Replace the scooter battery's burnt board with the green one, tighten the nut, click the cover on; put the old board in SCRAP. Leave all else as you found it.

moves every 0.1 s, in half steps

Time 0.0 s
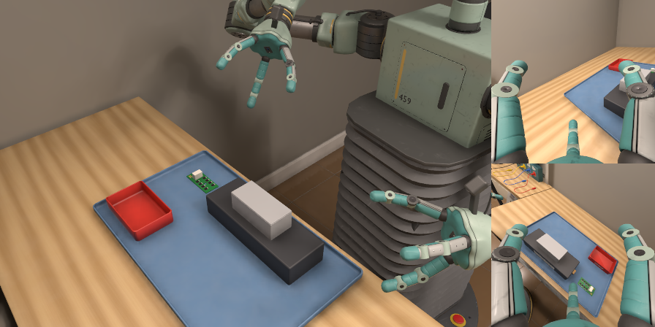C539 R500607444467550420414518547142t500418647i571541647m429541647e494610547 L550629355400507495493468595142t500582647i571459647m429459647e660673359

R502498501 L502498501
R502494501 L502494501
R502482501e498486499 L502482501e498486499
R502466501e500470500 L502466501e498468499
R502448501e500454500 L502448501e498452499
R503436502e499444497 L503436502e496442495
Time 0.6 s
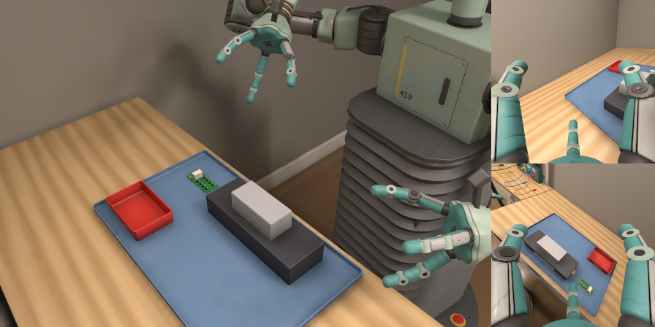C539 R500603444467550420414518547142t500418647i571541647m429541647e494606547 L550625355400507495493468594142t500582647i571459647m429459647e660669358

R503434502e499442497 L503434502e494440494
R503438502e499444497 L502438501e496442495
R502440501e499446497 L502440501e495444497
R502444501e500448500 L501444503e497446498
R502446501e500450500 L501446503e497448501
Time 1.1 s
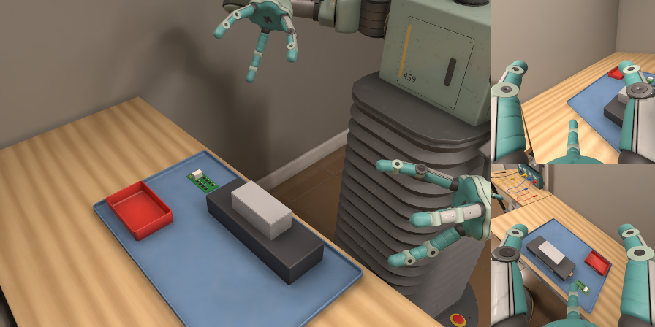C539 R500590444467550420414518547142t500418647i571541647m429541647e494594547 L550612355400507495493468594142t500582647i571459647m429459647e659657357

R502448501e500450500 L502446501e499448502
R501444503e500448500 L502444501e497446501
R501442503e500448500 L502442501e497446501
R501450503e500452500 L502450501e501450506
R502464501e501462503 L502462501e503460509
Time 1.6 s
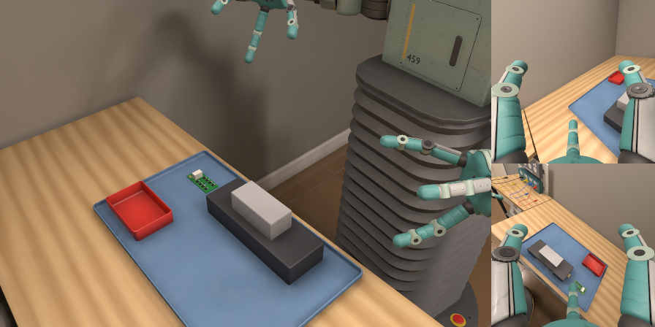C539 R500579444467550420414518547142t500418647i571541647m429541647e494583547 L550601355400507495493468595142t500582647i571459647m429459647e659646357

Re501478503
R503492502
hold
hold
hold
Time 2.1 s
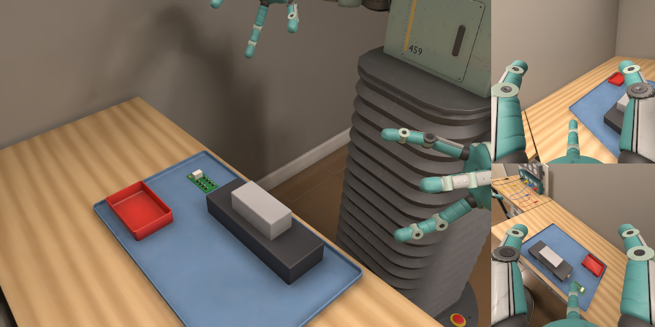C539 R500578444467550420414518547142t500418647i571541647m429541647e494580548 L550599355400507495493468594142t500582647i571459647m429459647e660643359

L503496502
hold
B502494503
B506482509
B512468516
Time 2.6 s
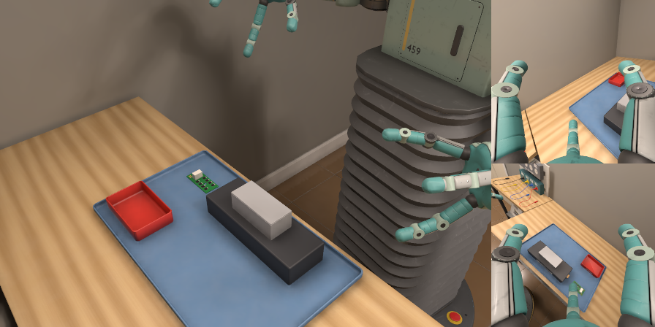C539 R499577444468550420413517546142t500418647i571541647m429541647e491580548 L550599356400506494492467594142t500582647i571459647m429459647e659643361

B516456521
B519448524
B521444526
B521446527
B518452524
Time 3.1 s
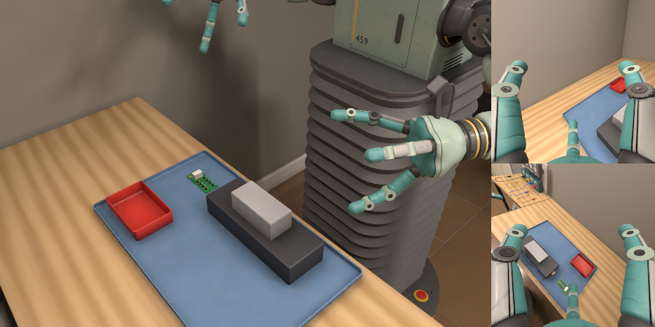C539 R475578453476550417409519538142t500418647i571541647m429541647e462580554 L535599370401507484483468593142t500582647i571459647m429459647e646643382

B514461519
B510474513
B505488506
hold
hold
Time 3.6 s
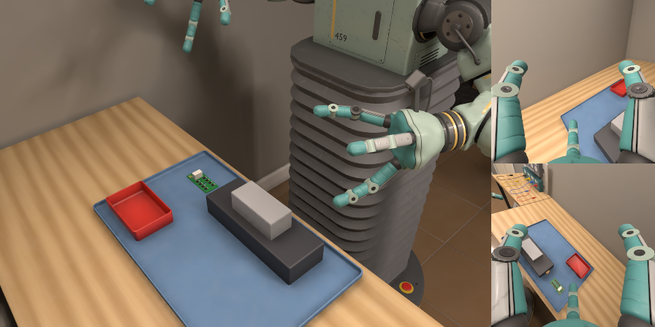C539 R470577454478550416408518535142t500418647i571541647m429541647e448579554 L531599373402507481480468593142t500582647i571459647m429459647e640643392

L506498500
hold
hold
hold
hold
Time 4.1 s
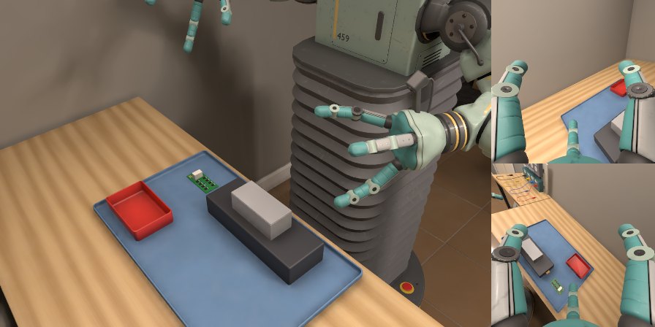C539 R469577454478550416408518535142t500418647i571541647m429541647e449580555 L531599373402507481480468593142t500582647i571459647m429459647e640643391

hold
hold
Rt500507500i494496500m506496500 L503504503497502497500t500492500i493504500m507504500
R502500501t500512500i490494500m510494500 L499512504492506493500t500488500i489506500m511506500
R505508494502506491500t500511500i490494500m510494500 L496524507486510488500t500489500i490506500m510506500
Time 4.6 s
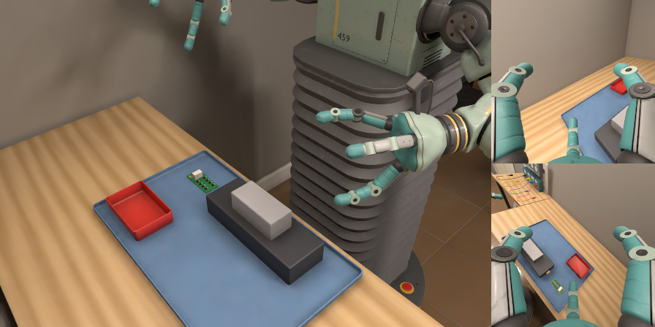C539 R470577453478550416408518535129t500427647i563536647m437536647e449580555 L531600373402509483481471594129t500572647i562464647m438464647e640642391

R513518485506512478500t500509499i491495499m509495499 L495534512482512484500t500491500i491505500m509505500
R526534470509524460500t500506500i491495500m509495500 L495542512476516482500t500494500i490506500m510506500
R535548456513534445500t500505500i490495500m510495500 L495552515473520479500t500495500i490506500m510506500
R544566443516550429500t500506500i490494500m510494500 L494558516468526475500t500495500i491505500m509505500
R551576433520562419500t500507500i490494500m510494500 L493566518464528474500t500493500i490506500m510506500
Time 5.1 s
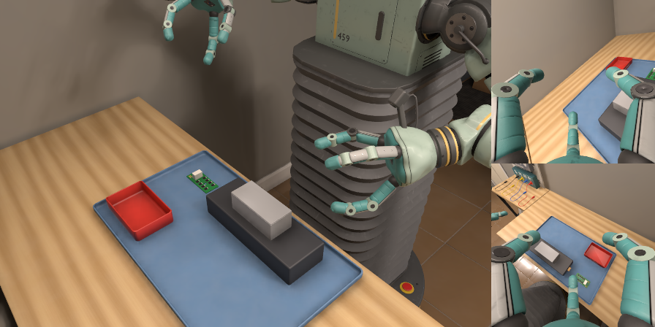C539 R475587446480564425429543556100t500438647i549528647m451528647e447580541 L530611376402521494491490599101t500563647i549472647m451472647e647636389

R557584428522572416500t500508500i496498500m504498500 L493570518464532474500t500492500i490506500m510506500
R559588426524578418500t500508500i496498500m504498500 L491572519463534476500t500492500i490506500m510506500
R559588426524584423500t500508500 L491570519463536476500t500492500i490506500m510506500
R559588426526590427500t500501500i492495499m508495499e535524359 L490570521464538477500t500491500i490506500m510506500
R557588428529594433500t500516498i474485494m526485494e542514369 L490570521466538478500t500492500i489506500m511506500
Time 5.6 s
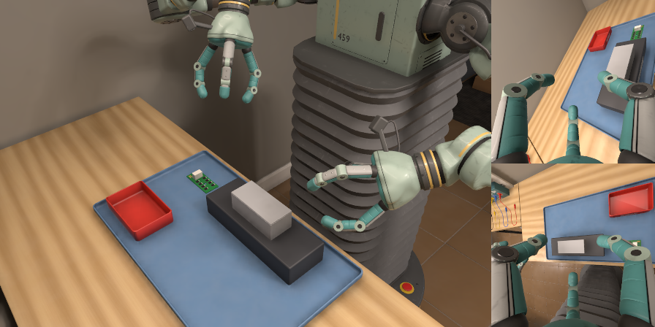C539 R487607430487585449502552586081t500447647i540523646m460523646e450584510 L528627380408538510517516597070t500549647i534480647m466480647e649624382

R557588428531596440500t500502500i501500500m499500500e545508381 L489570522465540480500t500489500i489506500m511506500
R556588427532600445500e553508384 L490568521466542481500t500488500i489506500m511506500
R556590427532602454500e560516388 L490572521468542482500t500488500i489506500m511507500
R556590427534606461500t500498500e569516387 L490572518471538485500t500487500i490506500m510506500e461512487
R554590428534606466500e579522388 L491574516474534490500t500487499i494503499m506503499
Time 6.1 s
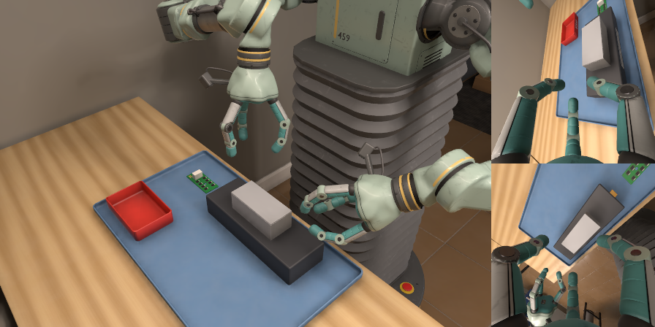C539 R499626415494598479574518565083t500450647i543525647m457524647e461586485 L526643383418553524546533583034t500531647i519489647m481489647e644621378

R552592434534598474500e581530398 L493572515478528494500t500487499i496502499m504502499
R547594440531586479500e580534411 L495568512483522496500t500496498i493504497m507504497
R534590458523566488500e564542439 L498556509486516498500t500485494i478513488m522513488
R521584476514548493500 L499550507490510499500t500496501i500500501m500500501
R509568492507528498500 L500540506t500500502i506497503
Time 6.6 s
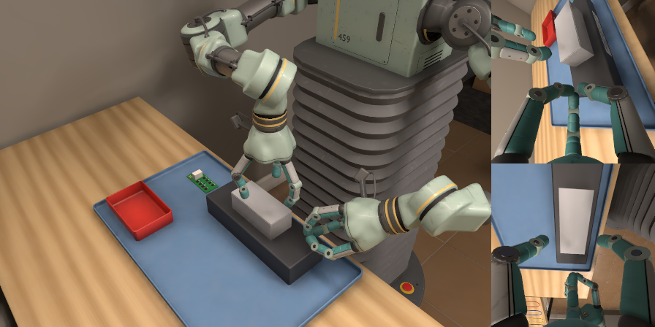C539 R507645405500600500598500520084t500450647i543525647m457525647e475593469 L525656385423557529557541572008t500517645i509495644m491496644e640626378

R503548500 L500530506t500504502i506496503m494495503
R500526503 L500516503t500501501i505497502m495497502
hold
hold
Lt500499500
hold
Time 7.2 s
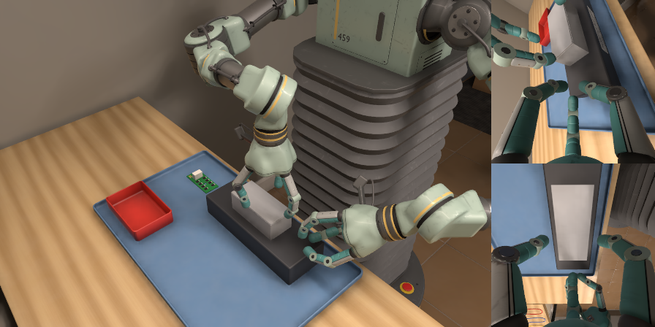C539 R507650405500600501599500517084t500450647i543525647m457525647e477598468 L525660385423557529557541571021t500518647i516491647m484491647e640628379

hold
hold
hold
R500496506 L500494506
R500494506 L499492507
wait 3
R493502508 L491496513
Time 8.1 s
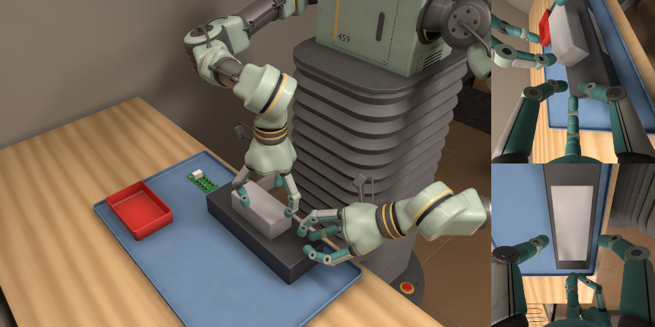C539 R507650405500600501599500517084t500450647i543525647m457525647e477597469 L525659386423557529557541571021t500518647i516491647m484491647e640628379

R490508512497500500500 L483494522
R485520514 L478498528
R490528512 L478504526
R493534508 L486516519
R498536506 L495524509498500499500
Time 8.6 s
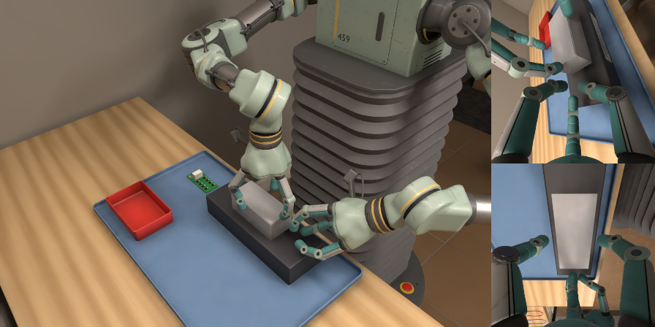C539 R505654407500600499599500517084t500450647i543525647m457525647e475601471 L521660389423557529557541571021t500518647i516491647m484491647e636631380

R500534503e504516501 L503526505
R500526503e503508500 L506522502
R500516503m501500500e503500497 L505514504
Re501498498
L500500503
